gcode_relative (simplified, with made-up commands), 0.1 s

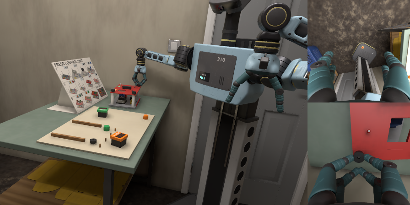R 32 -698 912, 0 0 -100, 76 -65 0, 18, tips 17 -17 130, 19 18 130, -19 5 130, -19 -4 130. L 300 300 1092, 0 0 -100, 48 -88 0, 112, tips 19 66 131, 19 -66 131, -19 -66 131, -19 66 131. Base. Camera 894 606 1237, -59 -76 -28, -80 59 9

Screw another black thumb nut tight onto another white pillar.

T1 G91 G1 X0.0 Y0.0 Z0.0 A0.0 B0.0 C0.0 S3.9
T1 M100 (thumb) -0.1 -18.5 9.5
T1 M100 (index) 0.0 26.6 19.4
T1 M100 (middle) 0.0 24.4 20.9
T1 M100 (ring) 0.0 -24.9 21.5
